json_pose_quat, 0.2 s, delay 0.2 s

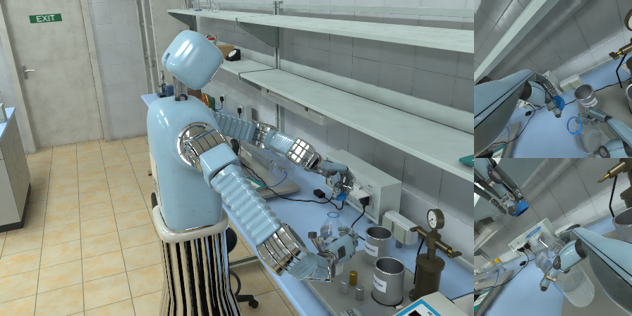R 446 -123 134, -7 96 -28, 100 7 0, 85, tips 16 36 128, 25 136 127, 6 139 127, -11 139 122, -28 135 106. L 481 -115 284, 1 -1 -100, -96 -29 -1, 32, tips 16 -66 127, 25 -115 128, 6 -114 128, -11 -106 122, -27 -109 106. Camera -242 -1197 927, 30 88 -37, 94 -35 -5
{"right": {"position": [0.446, -0.123, 0.134], "rotation": [0.437, -0.546, -0.586, -0.410], "gripper": 0.085, "thumb": [0.016, 0.036, 0.128], "index": [0.025, 0.136, 0.127], "middle": [0.006, 0.139, 0.127], "ring": [-0.011, 0.139, 0.122], "little": [-0.028, 0.135, 0.106]}, "left": {"position": [0.481, -0.115, 0.284], "rotation": [0.000, -0.803, 0.596, -0.007], "gripper": 0.032, "thumb": [0.016, -0.066, 0.127], "index": [0.025, -0.115, 0.128], "middle": [0.006, -0.114, 0.128], "ring": [-0.011, -0.106, 0.122], "little": [-0.027, -0.109, 0.106]}}

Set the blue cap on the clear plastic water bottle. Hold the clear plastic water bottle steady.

{"right": {"position": [0.447, -0.123, 0.134], "rotation": [0.439, -0.547, -0.585, -0.409], "gripper": 0.070, "thumb": [0.016, 0.047, 0.130], "index": [0.024, 0.124, 0.128], "middle": [0.006, 0.130, 0.128], "ring": [-0.011, 0.137, 0.123], "little": [-0.028, 0.134, 0.107]}, "left": {"position": [0.456, -0.126, 0.283], "rotation": [0.000, -0.886, 0.463, -0.001], "gripper": 0.017, "thumb": [0.018, -0.081, 0.125], "index": [0.024, -0.101, 0.125], "middle": [0.006, -0.107, 0.126], "ring": [-0.011, -0.107, 0.122]}}
